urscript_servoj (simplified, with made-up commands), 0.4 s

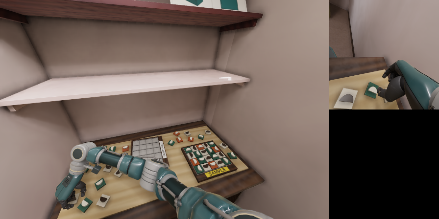R joints 55 4 -51 62 78 -87 -72, 539 121 103, 1 2 -100, -42 91 1, 17, tips 15 24 124, 15 70 126, 6 44 75, -10 40 66, -21 39 59. Torso joints 764. Base. Camera 128 -55 692, 70 -52 -49, -60 -80 0
servoj([0.9654, 0.0648, -0.8961, 1.0841, 1.3606, -1.5163, -1.2484])
rq_move(209)
set_thumb([0.015, 0.024, 0.124])
set_index([0.015, 0.070, 0.126])
set_middle([0.006, 0.044, 0.075])
set_ring([-0.010, 0.040, 0.066])
set_little([-0.021, 0.039, 0.059])
set_torso([0.764])
set_base([0.000, 0.000, 0.0000])

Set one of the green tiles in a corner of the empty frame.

servoj([0.9768, 0.0032, -0.9224, 0.9247, 1.3686, -1.5261, -1.4318])
set_index([0.016, 0.069, 0.125])
set_ring([-0.010, 0.040, 0.067])
set_base([0.000, 0.000, -0.0001])
